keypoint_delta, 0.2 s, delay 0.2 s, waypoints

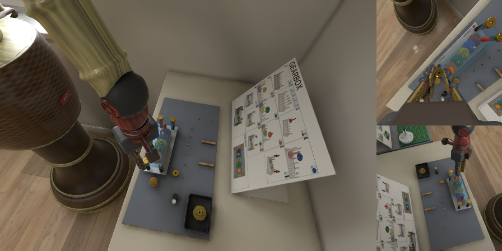R -99 508 224, -1 100 0, 80 0 60, 21. Base. Camera 606, 5 82 57, 100 -6 0

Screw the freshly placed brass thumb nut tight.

R500499500498500533504500466 B501500500
